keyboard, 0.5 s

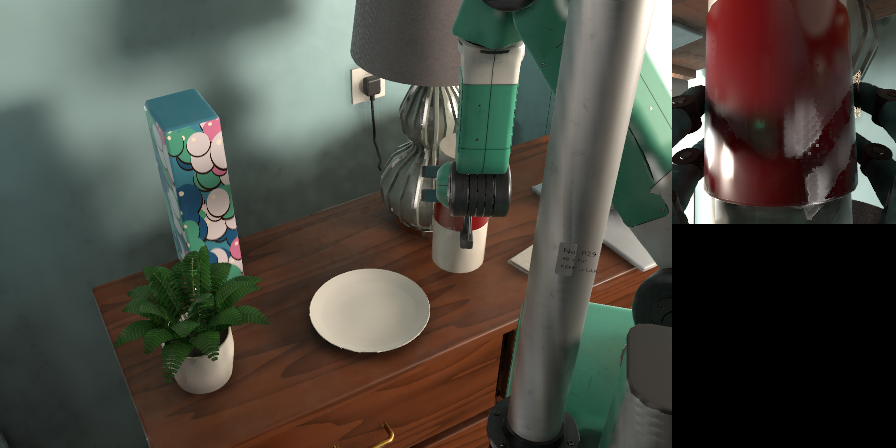R 174 654 973, 7 53 84, -100 0 8, 84, tips 19 -52 148, 18 47 147, -18 46 148, -18 -51 147. Camera 854, -3 60 80, 100 4 0

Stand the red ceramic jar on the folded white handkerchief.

> d95 f3 w15 e20 x15
